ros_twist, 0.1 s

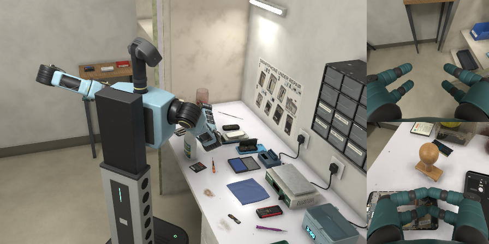R 562 6 19, 28 58 -76, 90 -44 0, 0, tips 19 -6 109, 19 7 109, -19 6 109, -19 -6 109. L 338 561 170, 62 43 -66, 57 -82 0, 53, tips 19 34 117, 19 -34 117, -19 -35 117, -19 34 117. Base. Camera -1068 -808 1087, 77 40 -50, 47 -88 0

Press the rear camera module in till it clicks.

right_twist: {linear: {x: 0.001, y: 0.000, z: -0.007}, angular: {x: 0.00, y: 0.00, z: 0.00}}
right_gripper: {position: 0.000}
right_thumb: {thumb_x: 0.000, thumb_y: 0.000, thumb_z: 0.000}
right_index: {index_x: 0.000, index_y: 0.000, index_z: 0.000}
right_middle: {middle_x: 0.000, middle_y: 0.000, middle_z: 0.000}
right_ring: {ring_x: 0.000, ring_y: 0.000, ring_z: 0.000}
left_twist: {linear: {x: 0.000, y: 0.000, z: 0.000}, angular: {x: 0.00, y: 0.00, z: 0.00}}
left_gripper: {position: 0.052}
left_thumb: {thumb_x: 0.000, thumb_y: 0.000, thumb_z: 0.000}
left_index: {index_x: 0.000, index_y: 0.000, index_z: 0.000}
left_middle: {middle_x: 0.000, middle_y: 0.000, middle_z: 0.000}
left_ring: {ring_x: 0.000, ring_y: 0.000, ring_z: 0.000}
cmd_vel: {linear: {x: 0.000, y: 0.000}, angular: {z: 0.00}}
